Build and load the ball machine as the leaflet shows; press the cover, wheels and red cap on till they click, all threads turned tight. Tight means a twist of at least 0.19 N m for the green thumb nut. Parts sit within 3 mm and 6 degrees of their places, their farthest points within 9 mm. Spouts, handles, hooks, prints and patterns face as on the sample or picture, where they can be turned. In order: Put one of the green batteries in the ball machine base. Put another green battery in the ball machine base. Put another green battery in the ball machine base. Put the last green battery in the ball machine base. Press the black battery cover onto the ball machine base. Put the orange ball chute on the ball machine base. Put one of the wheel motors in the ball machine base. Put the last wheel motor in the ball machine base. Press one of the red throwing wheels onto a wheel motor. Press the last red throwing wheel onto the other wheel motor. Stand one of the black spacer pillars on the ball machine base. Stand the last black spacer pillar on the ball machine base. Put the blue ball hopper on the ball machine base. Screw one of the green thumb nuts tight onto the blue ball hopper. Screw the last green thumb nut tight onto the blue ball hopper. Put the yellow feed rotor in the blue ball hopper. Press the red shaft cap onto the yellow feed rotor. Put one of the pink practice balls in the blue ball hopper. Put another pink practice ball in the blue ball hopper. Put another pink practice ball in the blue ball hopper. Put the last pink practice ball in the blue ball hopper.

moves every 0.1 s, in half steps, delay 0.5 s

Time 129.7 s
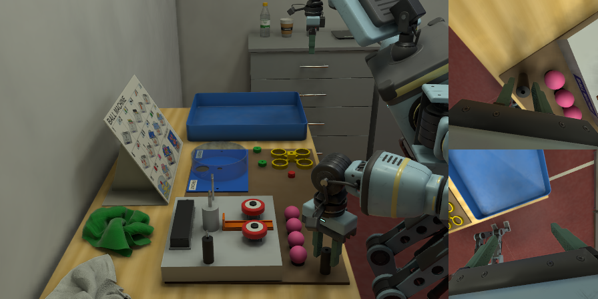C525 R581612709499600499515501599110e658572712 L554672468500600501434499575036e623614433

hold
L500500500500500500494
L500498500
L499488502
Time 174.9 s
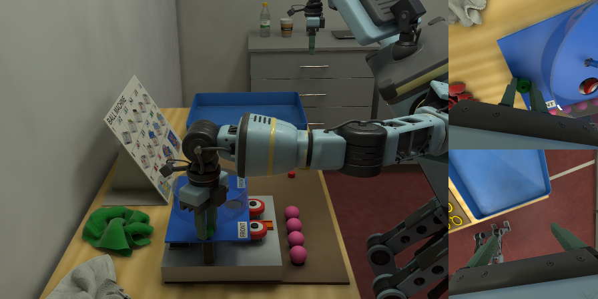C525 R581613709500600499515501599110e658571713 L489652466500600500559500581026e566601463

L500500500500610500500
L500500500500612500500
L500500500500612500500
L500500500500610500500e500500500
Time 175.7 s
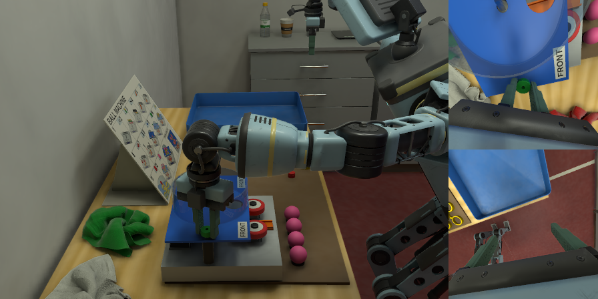C525 R581613709500600499515501599110e658571713 L489652466500600499576500435026e566602463

L500500500500610500500
L500500500500610500500
L500498500500612500500
L500498500500610500500e499498502
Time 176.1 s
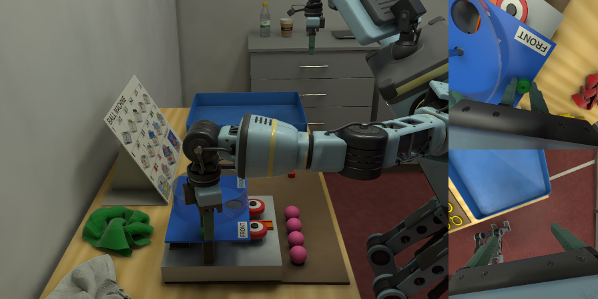C525 R581613709500600499515501599110e658571713 L489652466500600499504499400026e566602463

L500498500500610500500
L500498500500610500500
Re498500499 L500498500500612500500e499498502
L500498500500610500500
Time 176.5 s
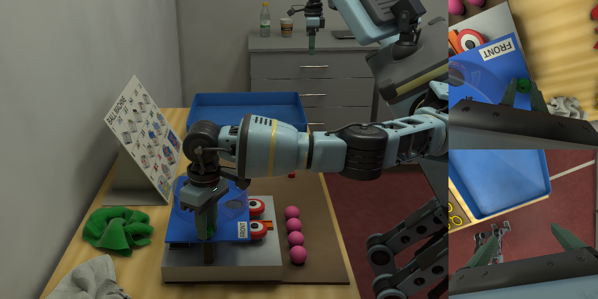C525 R581613709500600499515501599110e658571713 L489652466500600500429500429026e566603463

L500498500500610500500
L500498500500612500500
Re500500500 L500498500500610500500e500496500
L500498500500602500510
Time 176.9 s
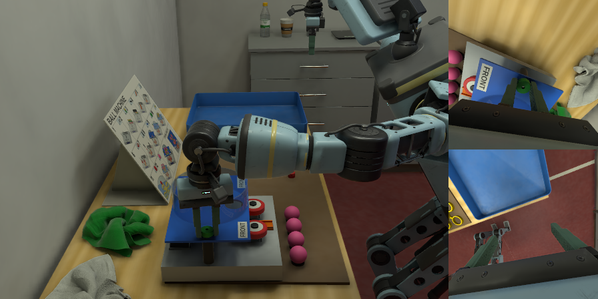C525 R581613709500600499515501599110e658571713 L489652466500600500400500504026e566603463

L500498500500568500508
L500498500500522500500
L500502500500462500500
L500502500500414500500
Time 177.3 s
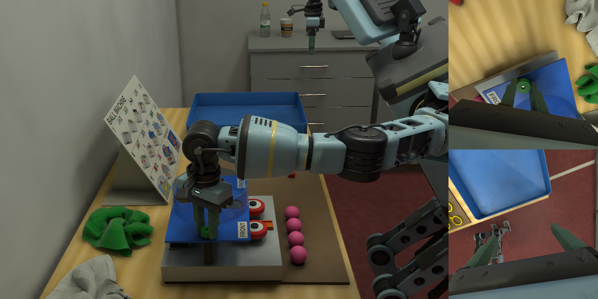C525 R581613709500600499515501599110e658571712 L489652466500600500436500577026e566603463

Re500500500 L500500500500392500500e500494500
L500500500500388500500
L500500500500388500500
L500500500500390500500
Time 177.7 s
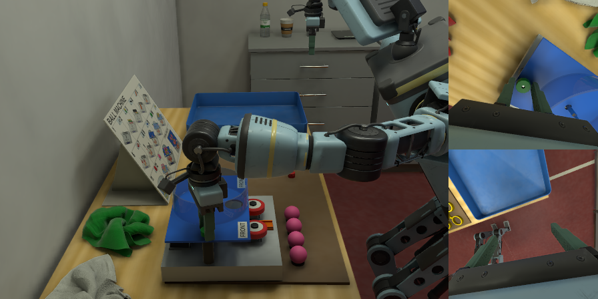C525 R581613709500600499515501599110e658571712 L489651466500600500466500594034e566603463

Re500500500 L500500500500390500500e500494500
L502500501500388500500
L500500500500388500500
L500500500500390500500
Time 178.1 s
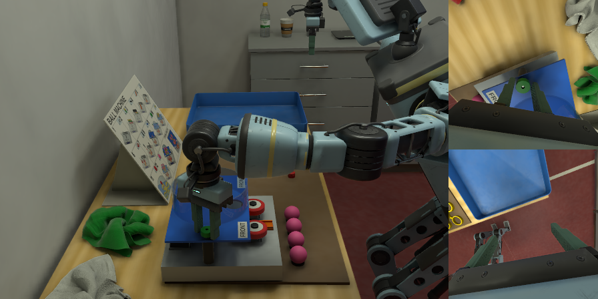C525 R581613709500600499515501599110e658571712 L489652466500600500409500542034e566603463

L500500500500390500500e499496502
L500500500500388500500
L500500500500388500500
Re501500498 L500500500500388500500e500496500
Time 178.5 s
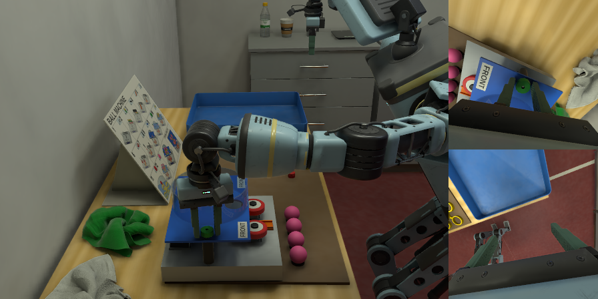C525 R581613709500600499515501599110e658571712 L489651466499600499408499461034e566602463

L500500500500390500500
L500498500501390503500
L500500500499388502500
L500502500500388500500e501494503
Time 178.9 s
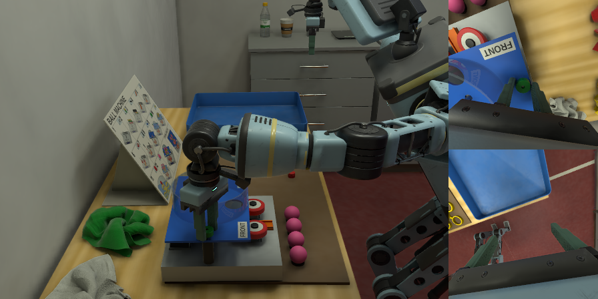C525 R581613709500600499515501599110e658571713 L489652466500600499466499406034e566602463

L499500502502390501500
L500498500500390500500
L500500500500388500500
L500500500500388500500e499498502
